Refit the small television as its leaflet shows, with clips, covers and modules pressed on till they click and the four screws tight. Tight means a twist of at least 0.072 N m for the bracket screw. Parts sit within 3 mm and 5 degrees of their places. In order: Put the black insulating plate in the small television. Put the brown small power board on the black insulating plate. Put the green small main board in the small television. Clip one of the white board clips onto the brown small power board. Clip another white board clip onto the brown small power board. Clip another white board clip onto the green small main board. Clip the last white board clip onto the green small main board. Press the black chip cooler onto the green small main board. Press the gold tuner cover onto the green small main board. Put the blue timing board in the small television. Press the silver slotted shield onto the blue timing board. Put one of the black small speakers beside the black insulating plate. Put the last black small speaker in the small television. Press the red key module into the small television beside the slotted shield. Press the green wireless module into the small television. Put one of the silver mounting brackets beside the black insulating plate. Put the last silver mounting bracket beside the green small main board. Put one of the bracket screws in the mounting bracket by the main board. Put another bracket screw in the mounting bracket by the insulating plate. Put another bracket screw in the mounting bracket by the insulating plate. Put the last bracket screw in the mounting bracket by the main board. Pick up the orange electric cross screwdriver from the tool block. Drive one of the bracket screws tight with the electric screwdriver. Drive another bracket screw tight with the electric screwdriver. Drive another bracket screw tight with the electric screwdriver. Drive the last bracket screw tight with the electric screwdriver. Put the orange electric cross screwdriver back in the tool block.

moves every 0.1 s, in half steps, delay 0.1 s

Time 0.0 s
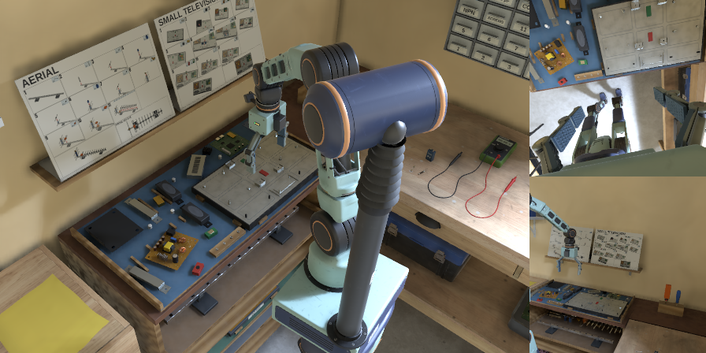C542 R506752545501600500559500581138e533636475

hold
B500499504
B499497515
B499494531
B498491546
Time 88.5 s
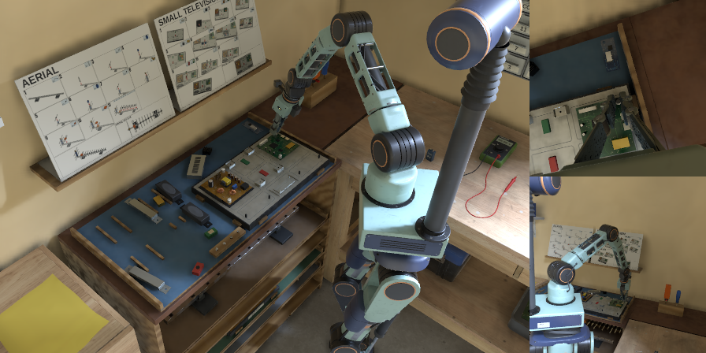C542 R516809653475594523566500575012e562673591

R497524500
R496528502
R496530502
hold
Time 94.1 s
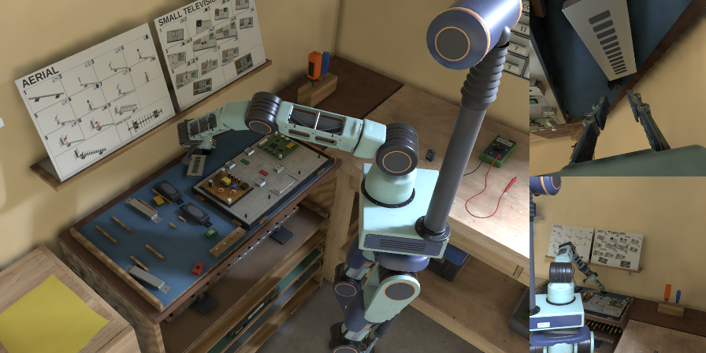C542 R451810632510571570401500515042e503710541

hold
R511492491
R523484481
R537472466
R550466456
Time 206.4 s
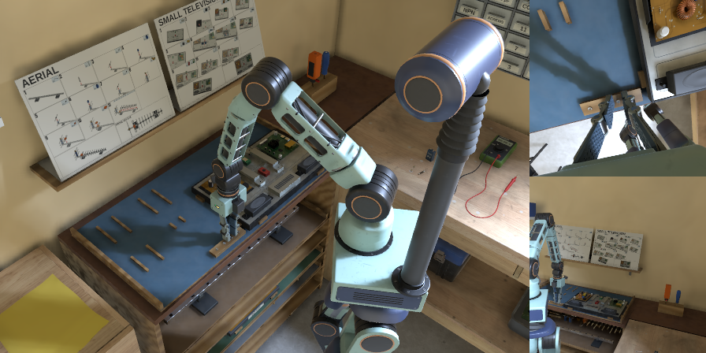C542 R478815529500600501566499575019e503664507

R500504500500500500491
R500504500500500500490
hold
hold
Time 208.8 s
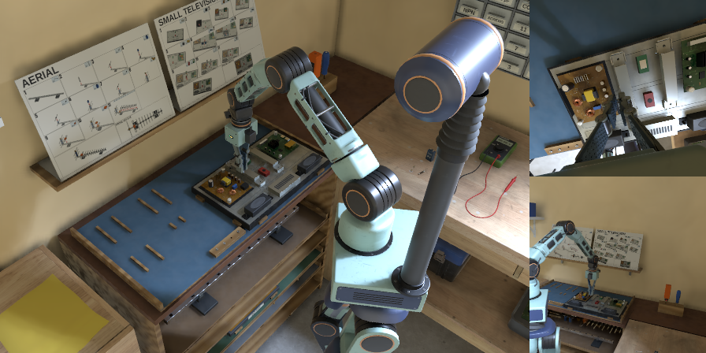C542 R486802596501600500566500575008e517673536

R515500618
R514500614
R510502597
R507506575503500503500
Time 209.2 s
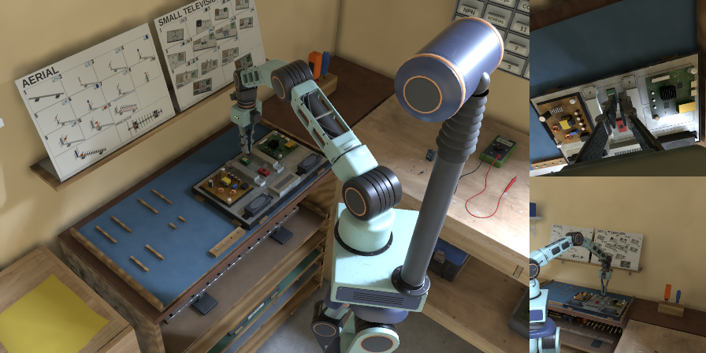C542 R490803623501600499566500575008e522694552

R503510544
R501514520
R499512507
R499510501
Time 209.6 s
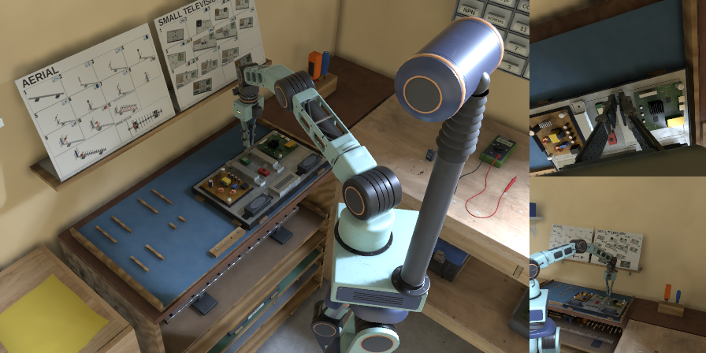C542 R490805629500600500566500575008e523701555

R500504500
hold
hold
hold
hold
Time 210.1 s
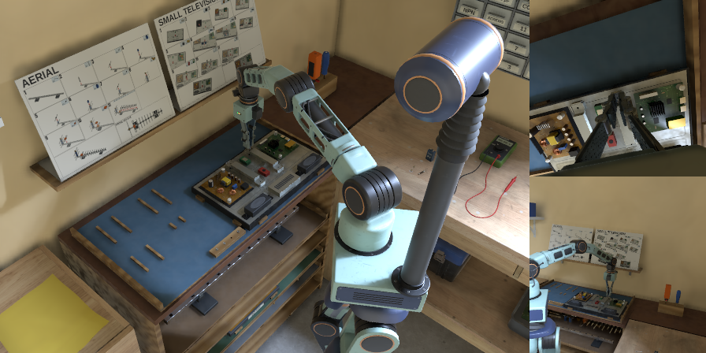C542 R490806629500600500566500575008e523701555

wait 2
R499504499
R497508497
R499512499499502499500
R500512500
R500514500
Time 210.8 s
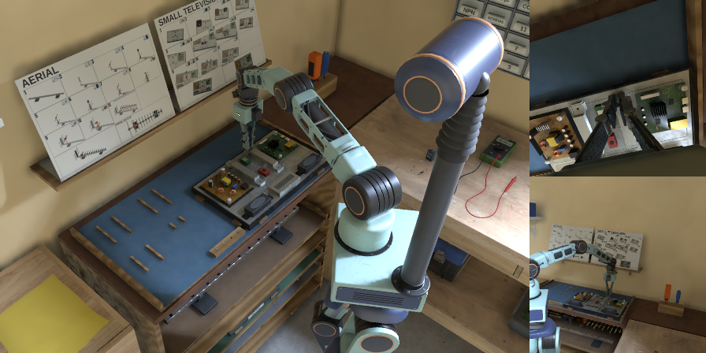C542 R490807629500600500566500575008e523703555

R500512500
hold
R500504500
hold
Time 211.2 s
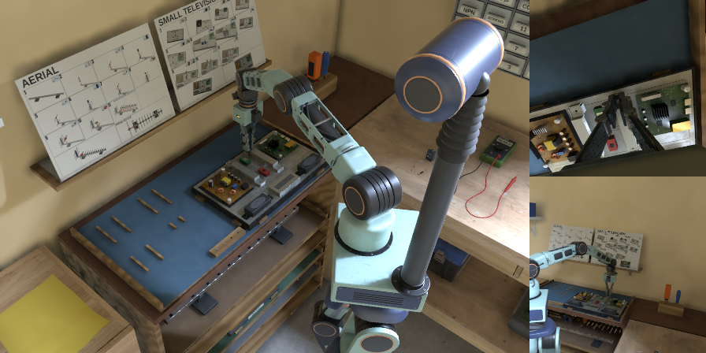C542 R490809629501600500566500575008e522704555

hold
R500504500500500500510
R500504500500500500508
hold
hold
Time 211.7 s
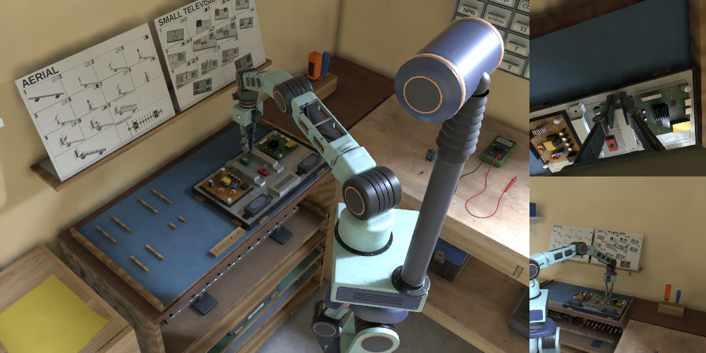C542 R490810629501600500566500575016e522705555

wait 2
R500482497
R500464486500500500503
R494466451
R493484411
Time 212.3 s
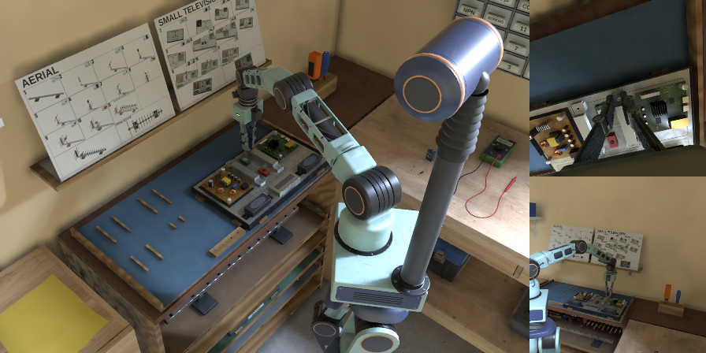C542 R490805627500600500567500575019e522696552

R491496390
R492498386
R493502384
R493502384
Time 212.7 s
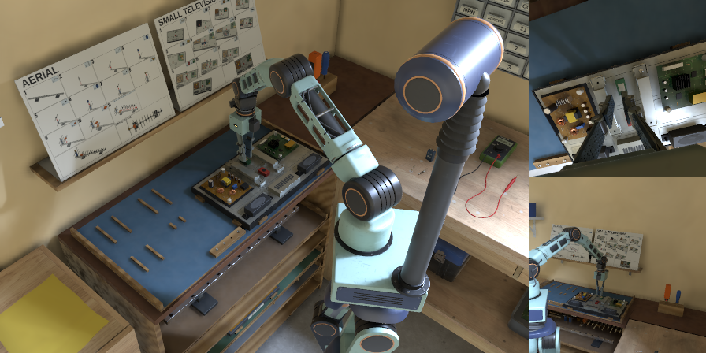C542 R488804607500600501566499575019e519680543

R492502383
R492500386
R492500386
R492500383
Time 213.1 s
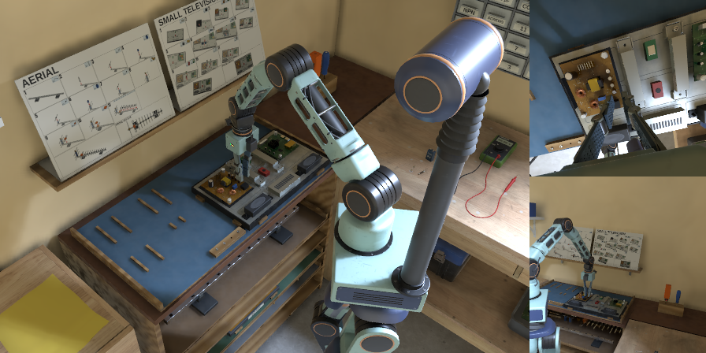C542 R486804582500600501566499575019e516668531

R492502383
R492502386
R492500388
R492500394
